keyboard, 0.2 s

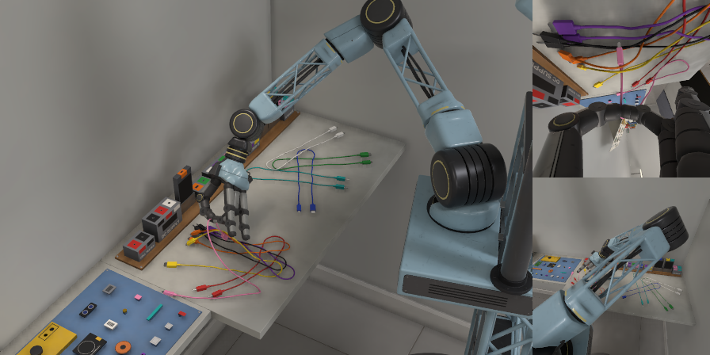R -168 1348 1553, -35 74 -58, 75 -15 -64, 0, tips 0 -11 158, 30 102 174, 0 6 160, -30 102 174. Base. Camera 2290, -1 61 79, 100 2 0

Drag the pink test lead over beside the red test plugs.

> a9 r1 s12
